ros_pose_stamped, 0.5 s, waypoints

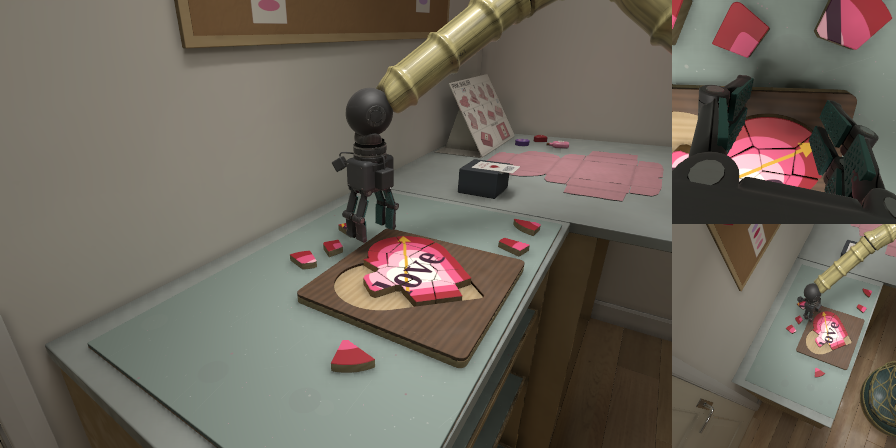R 752 -161 68, 0 -3 -100, -35 -94 3, 70. Camera 409 546 417, 47 -78 -40, -86 -50 -4
pose: {position: {x: 0.7517, y: -0.1613, z: 0.0675}, orientation: {x: 0.984, y: -0.178, z: 0.004, w: 0.013}}
gripper: {position: 0.0702}

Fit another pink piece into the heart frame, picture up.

pose: {position: {x: 0.8342, y: -0.2339, z: 0.0635}, orientation: {x: 0.920, y: -0.391, z: 0.003, w: 0.001}}
